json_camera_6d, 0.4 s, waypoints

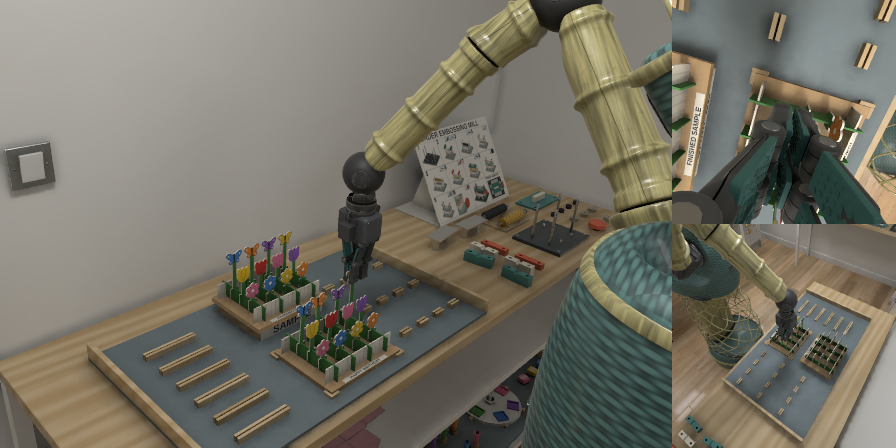R 43 105 1357, -6 90 43, 71 34 -62, 2. Base. Camera 833, 5 -91 -42
{"arm": {"position": [0.043, 0.105, 1.357], "rotation": [0.703, -0.269, 0.659, 0.709, 0.338, -0.619], "gripper": 0.002}, "base": [0.000, 0.000, 0.000]}

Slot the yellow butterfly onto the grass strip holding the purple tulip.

{"arm": {"position": [0.043, 0.114, 1.362], "rotation": [0.703, -0.269, 0.659, 0.709, 0.338, -0.619], "gripper": 0.000}, "base": [0.000, 0.000, 0.000]}
